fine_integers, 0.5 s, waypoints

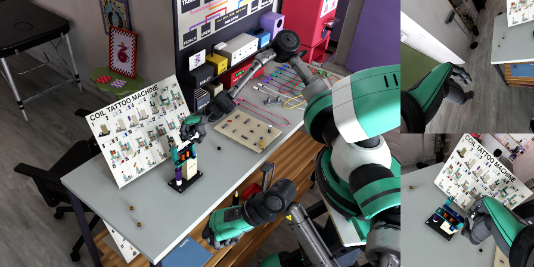R 524 -249 1072, 9 10 -99, 82 -58 1, 1, tips 18 34 107, 18 57 108, 7 44 68, -10 42 60, -22 40 54. L 470 254 1197, 0 0 -100, -98 18 0, 21, tips 15 -29 124, 24 -65 125, 6 -65 126, -10 -40 66, -21 -40 59. Base. Camera 562 742 1950, -5 -76 -65, -100 7 0
52374,-24859,107220,-27425,-14173,-1877,132,1762,3395,10669,1839,5671,10843,660,4383,6778,-1013,4173,6034,-2187,4037,5414,46974,25421,119743,20138,-24065,-37,2146,1486,-2861,12421,2375,-6508,12511,586,-6505,12559,-962,-4016,6590,-2102,-3958,5917,0,0,0

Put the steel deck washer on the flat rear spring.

52413,-24855,106744,-27426,-14319,-1808,0,1781,3690,10479,1880,5368,10696,658,4391,6801,-1016,4176,6050,-2130,4092,5334,46973,25408,119743,20137,-24064,-37,2156,1470,-2857,12418,2374,-6512,12509,584,-6512,12558,-966,-4008,6585,-2079,-3956,5917,1,-1,-1
